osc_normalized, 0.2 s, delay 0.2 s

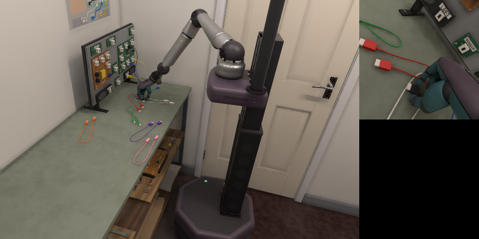R 548 -205 866, 4 -6 -100, 97 25 3, 12, tips 15 28 124, 15 65 126, 6 44 74, -10 41 66, -21 39 60. Base. Camera 144 1252 1667, 9 -84 -53, -99 -15 7

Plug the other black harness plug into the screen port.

[0.000, 0.000, 0.000, 0.000, 0.000, 0.000, 1.00, 0.000, 0.010, 0.001, -0.002, -0.020, 0.001, 0.000, 0.000, 0.000, 0.000, 0.000, 0.000, 0.000, 0.000, 0.000, 0.000, 0.000, 0.000]
